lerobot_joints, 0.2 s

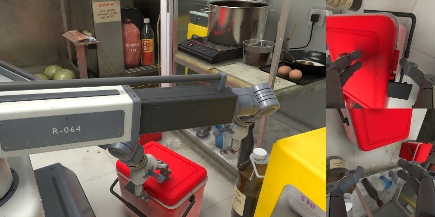R joints 8 84 203 36 -90 -111, 664 -111 379, 0 59 -81, -20 79 58, 64, tips 0 -41 146, 12 40 147, -12 40 147. L joints -40 66 32 -29 -54 71, 475 -64 243, 44 13 -89, -85 -24 -46, 72, tips 0 45 145, 12 -44 146, -12 -44 146. Torso joints 132. Camera 150 -656 864, 45 76 -46, 86 -51 0
{"right_j1.pos": 7.9, "right_j2.pos": 84.1, "right_j3.pos": 203.1, "right_j4.pos": 35.9, "right_j5.pos": -89.9, "right_j6.pos": -111.2, "right_grip.pos": 50, "right_thumb_x.pos": 0.0, "right_thumb_y.pos": -41.0, "right_thumb_z.pos": 145.7, "right_index_x.pos": 11.5, "right_index_y.pos": 39.7, "right_index_z.pos": 146.8, "right_middle_x.pos": -11.5, "right_middle_y.pos": 39.7, "right_middle_z.pos": 146.8, "left_j1.pos": -40.1, "left_j2.pos": 66.3, "left_j3.pos": 31.7, "left_j4.pos": -28.7, "left_j5.pos": -53.9, "left_j6.pos": 70.5, "left_grip.pos": 57, "left_thumb_x.pos": 0.0, "left_thumb_y.pos": 45.1, "left_thumb_z.pos": 145.4, "left_index_x.pos": 11.5, "left_index_y.pos": -43.9, "left_index_z.pos": 146.4, "left_middle_x.pos": -11.5, "left_middle_y.pos": -43.9, "left_middle_z.pos": 146.4, "t1.pos": 131.6}

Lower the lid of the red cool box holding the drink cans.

{"right_j1.pos": 5.1, "right_j2.pos": 80.5, "right_j3.pos": 215.8, "right_j4.pos": 37.4, "right_j5.pos": -85.8, "right_j6.pos": -111.6, "right_grip.pos": 50, "right_thumb_x.pos": 0.0, "right_thumb_y.pos": -40.1, "right_thumb_z.pos": 145.9, "right_index_x.pos": 11.5, "right_index_y.pos": 40.1, "right_index_z.pos": 146.9, "right_middle_x.pos": -11.5, "right_middle_y.pos": 40.1, "right_middle_z.pos": 146.9, "left_j1.pos": -39.9, "left_j2.pos": 68.6, "left_j3.pos": 29.7, "left_j4.pos": -25.1, "left_j5.pos": -58.6, "left_j6.pos": 66.6, "left_grip.pos": 57, "left_thumb_x.pos": 0.0, "left_thumb_y.pos": 44.7, "left_thumb_z.pos": 145.4, "left_index_x.pos": 11.5, "left_index_y.pos": -44.3, "left_index_z.pos": 146.4, "left_middle_x.pos": -11.5, "left_middle_y.pos": -44.3, "left_middle_z.pos": 146.4, "t1.pos": 131.7}
